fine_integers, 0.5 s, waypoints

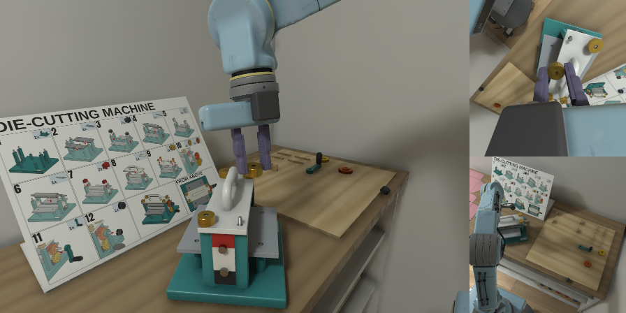R 439 171 207, -19 7 -98, 50 86 -3, 24. Base. Camera 227 464 336, 64 -70 -32, -75 -66 -3
43936,17105,20687,-7684,-28371,-315,2383,0,0,0

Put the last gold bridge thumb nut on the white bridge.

43747,20942,18487,-3233,-28421,-476,1811,-2,8,-1
